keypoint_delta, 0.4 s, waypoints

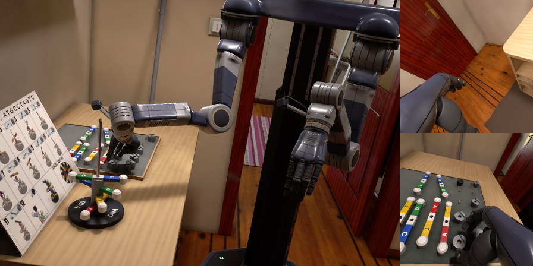R -208 607 1313, -34 93 16, 41 0 91, 39, tips 15 20 124, 24 74 125, 7 74 125, -10 41 66, -21 39 60. L 292 466 952, 0 100 0, 41 0 91, 96, tips 15 12 123, 21 -106 124, 4 -106 125, -13 -107 122, -28 -104 102. Base. Camera 1417, 4 35 93, 99 -12 0

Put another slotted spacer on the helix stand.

R496532503498500495502500503t500501500i500500500m500500500l499500499 L500500500 B500500500
